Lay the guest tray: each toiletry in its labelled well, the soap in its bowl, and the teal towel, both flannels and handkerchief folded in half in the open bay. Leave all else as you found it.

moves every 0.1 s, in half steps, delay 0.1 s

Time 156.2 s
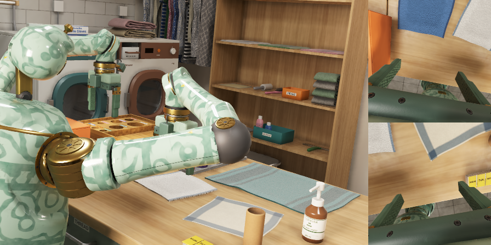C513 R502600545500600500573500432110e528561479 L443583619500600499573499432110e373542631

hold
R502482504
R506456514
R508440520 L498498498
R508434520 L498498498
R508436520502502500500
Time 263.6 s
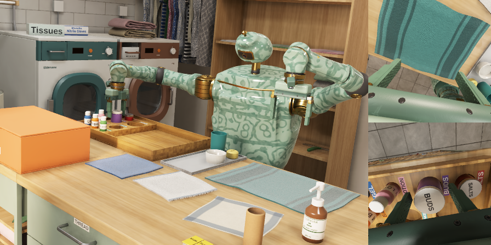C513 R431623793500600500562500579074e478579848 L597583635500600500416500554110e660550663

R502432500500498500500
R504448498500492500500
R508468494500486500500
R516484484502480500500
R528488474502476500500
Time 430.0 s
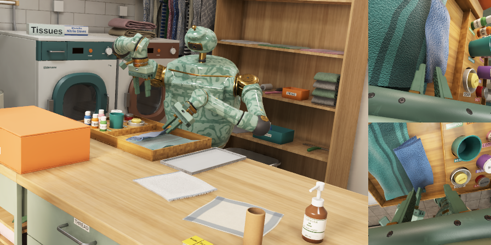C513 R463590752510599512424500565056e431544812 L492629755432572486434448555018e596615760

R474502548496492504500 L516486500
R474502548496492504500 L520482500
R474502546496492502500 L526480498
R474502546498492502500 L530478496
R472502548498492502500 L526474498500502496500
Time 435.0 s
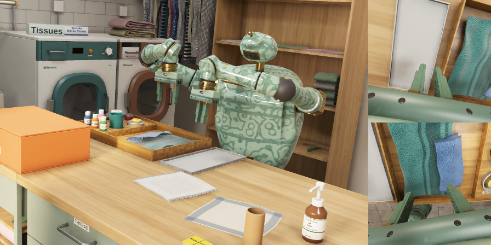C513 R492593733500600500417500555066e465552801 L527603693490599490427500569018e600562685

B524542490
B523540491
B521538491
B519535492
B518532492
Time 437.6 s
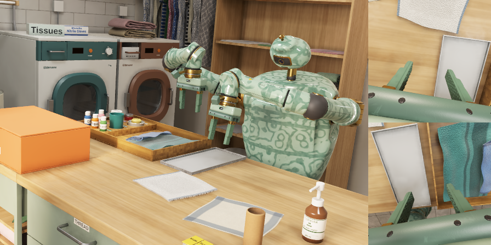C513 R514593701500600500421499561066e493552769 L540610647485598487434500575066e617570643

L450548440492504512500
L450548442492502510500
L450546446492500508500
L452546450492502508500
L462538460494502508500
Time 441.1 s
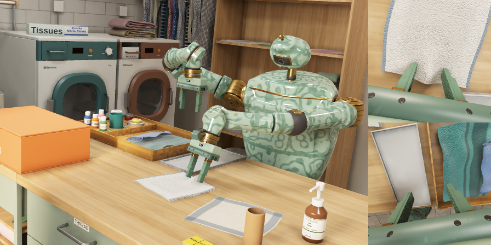C513 R514593701500600500421500561066e493552769 L521637624474594477435500576046e606586655

L502502500500500500497
hold
L502502500500500500497
hold
L500502500500500498497
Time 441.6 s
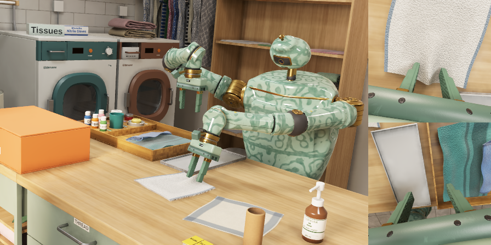C513 R514593701500600500421500561066e493552769 L521637624473594477435500576040e606587654

hold
L500502502500500500497
hold
L502502500500500500497
hold
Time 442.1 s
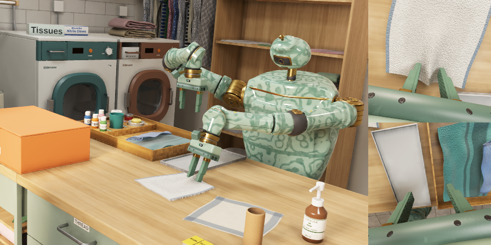C513 R514593701500600500421499561066e493552769 L521637624474594477435500576031e606586655

L500502500500500500497
hold
L502502502502500500497
hold
L500502500500500500497
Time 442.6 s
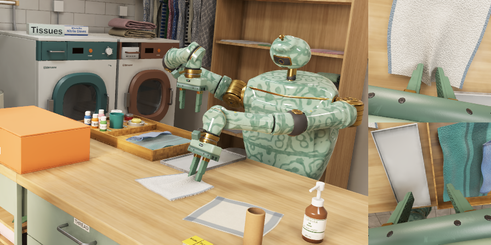C513 R514593701500600500421500561066e493552769 L522637624474594478435500576026e606586655

hold
L500502500500500500497
hold
L502502500500500500497
hold
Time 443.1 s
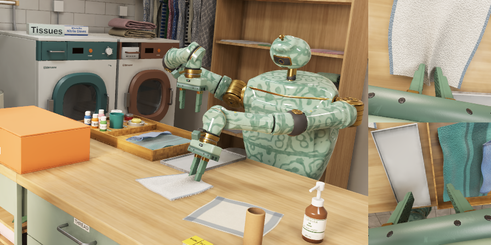C513 R514593701500600500421500561066e493552769 L521637624473594477435500576017e606586655

L500502500500500500497
hold
L500502502500500498497
hold
L500502502500500500497
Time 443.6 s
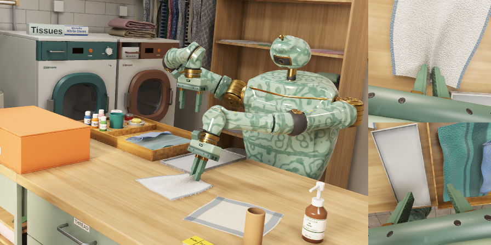C513 R514593701500600500421499561066e493552769 L521637624474594477435500576012e606586655

hold
L500502500500500500497
hold
hold
hold
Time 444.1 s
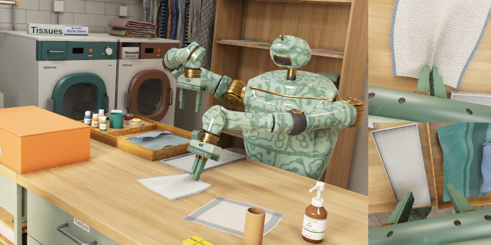C513 R514593701500600500421500561066e493552769 L521637624474594477435500576005e605586655

R502502494 L502498500502502500497
R504504486 L506494498
R504506478 L512492492
R506508476500502500500 L518490488500502500504
R506508476 L528492484500504500500
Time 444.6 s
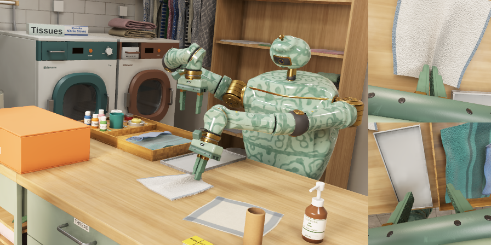C513 R515594698500600500421499561066e493552766 L523636623474594478435500576004e607586653

R506508474 L536494480500504500500
R506506474 L538496484502504500500
R508508474 L536498496
R506508474498502500500 L538500512500500500500e540502462
R506508476 L544500524500496498500
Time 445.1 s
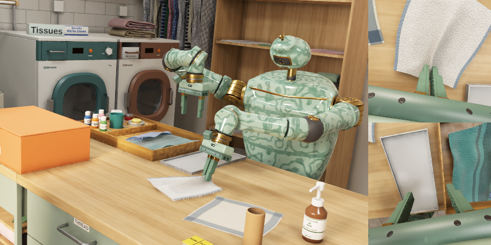C513 R516596691500600500421499562066e493550760 L532635620473594479437499578005e617588642

R506508476 L550498532
R506508474 L556500540502496500500
R506508474 L558502546502494500500
R506506474500502500500 L558500546500494498500
R506508476 L556498548500494498500
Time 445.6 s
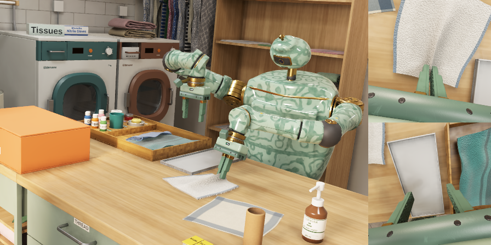C513 R518599684500600500422500563066e494550753 L545635630473594478434499575005e630589633

R506508474 L554500550502492498500
R506508474 L550500550502492498500
R506508474 L548500552500492498500
R506508476500502500500 L548500552500490500500
R506508476 L548500554502490500500
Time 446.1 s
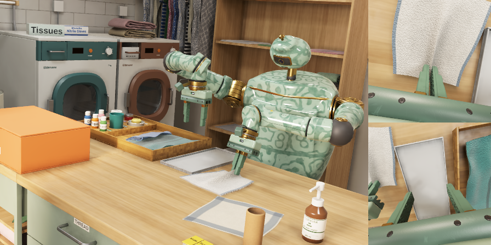C513 R519601677500600500423500563066e495550746 L559635643475594476429500571005e637586628

R506506474 L546500552
R506508474 L546500550500496498500
R506508474498502500500 L544500550
R506508474 L542500548
R506508474 L542500548
